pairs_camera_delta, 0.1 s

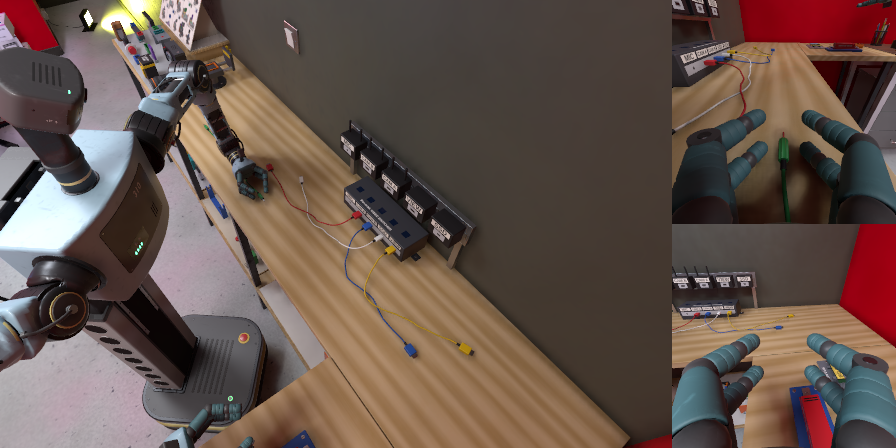R -172 370 698, 86 -23 45, 47 69 -55, 44, tips 19 -30 131, 19 30 131, -19 29 131, -19 -30 131. L -263 -115 1322, 56 76 -33, -82 45 -35, 33, tips 18 24 131, 19 -25 131, -19 -25 131, -19 24 131. Base. Camera 1852, 0 -62 -79

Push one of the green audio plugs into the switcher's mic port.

R: position x=+0 y=+0 z=+0 rotation rx=+0.1 ry=+0.0 rz=+0.0 grip=-1 thumb thumb_x=+0 thumb_y=+0 thumb_z=+0 index index_x=+0 index_y=+0 index_z=+0 middle middle_x=+0 middle_y=+0 middle_z=+0 ring ring_x=+0 ring_y=+0 ring_z=+0 | L: position x=+0 y=+4 z=+5 rotation rx=+0.2 ry=-0.1 rz=+0.0 grip=-12 thumb thumb_x=+0 thumb_y=-5 thumb_z=-1 index index_x=+0 index_y=+9 index_z=-2 middle middle_x=+0 middle_y=+8 middle_z=-2 ring ring_x=+0 ring_y=-8 ring_z=-2 | base forward=+0 left=+0 turn_left=+0.0
